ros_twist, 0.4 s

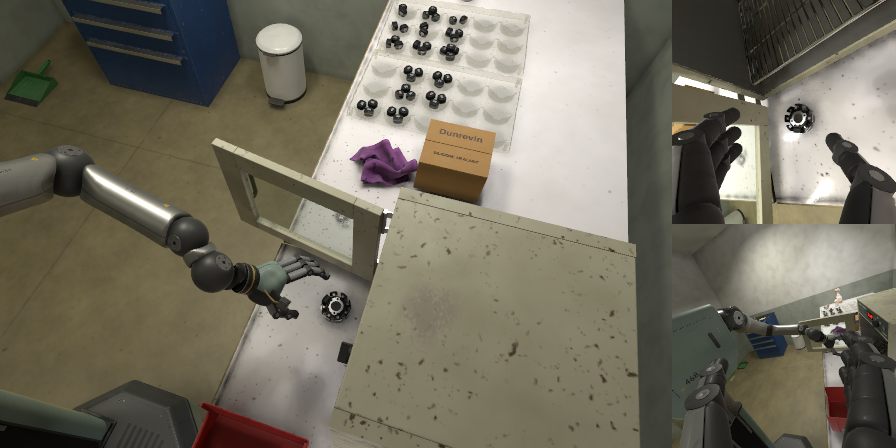R 450 -104 602, -29 95 -7, 93 26 -27, 126, tips 0 -75 145, 23 74 147, 0 74 147, -23 74 147. L 548 505 178, 60 32 -73, -28 -77 -57, 98, tips 0 58 145, 23 -57 147, 0 -57 147, -23 -57 147. Camera 745 177 1084, -18 49 -86, 95 31 -2

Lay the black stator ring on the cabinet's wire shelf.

right_twist: {linear: {x: -0.001, y: -0.001, z: 0.000}, angular: {x: 0.00, y: 0.00, z: 0.00}}
right_gripper: {position: 0.126}
right_thumb: {thumb_x: 0.000, thumb_y: 0.000, thumb_z: 0.000}
right_index: {index_x: 0.000, index_y: 0.000, index_z: 0.000}
right_middle: {middle_x: 0.000, middle_y: 0.000, middle_z: 0.000}
right_ring: {ring_x: 0.000, ring_y: 0.000, ring_z: 0.000}
left_twist: {linear: {x: 0.003, y: 0.014, z: -0.108}, angular: {x: -0.95, y: -0.51, z: 1.35}}
left_gripper: {position: 0.098}
left_thumb: {thumb_x: 0.000, thumb_y: 0.000, thumb_z: 0.000}
left_index: {index_x: 0.000, index_y: 0.000, index_z: 0.000}
left_middle: {middle_x: 0.000, middle_y: 0.000, middle_z: 0.000}
left_ring: {ring_x: 0.000, ring_y: 0.000, ring_z: 0.000}
